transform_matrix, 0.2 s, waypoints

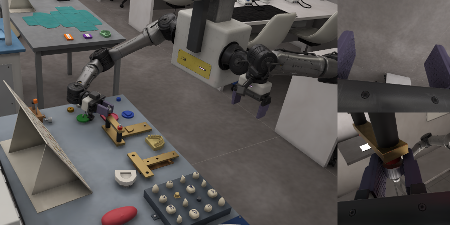R 509 -63 100, -34 94 -10, -94 -34 -1, 25. L 333 474 346, 0 0 -100, 0 -100 0, 94. Base. Camera 1318 1039 948, -63 -58 -52, -73 67 13
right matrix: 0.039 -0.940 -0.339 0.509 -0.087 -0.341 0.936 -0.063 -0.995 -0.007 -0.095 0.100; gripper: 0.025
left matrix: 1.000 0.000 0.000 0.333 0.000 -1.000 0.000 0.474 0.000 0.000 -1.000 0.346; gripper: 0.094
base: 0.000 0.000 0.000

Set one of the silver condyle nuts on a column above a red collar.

right matrix: 0.042 -0.940 -0.339 0.508 -0.091 -0.341 0.936 -0.064 -0.995 -0.009 -0.100 0.099; gripper: 0.040
left matrix: 1.000 0.000 -0.001 0.333 0.000 -1.000 0.000 0.474 -0.001 0.000 -1.000 0.346
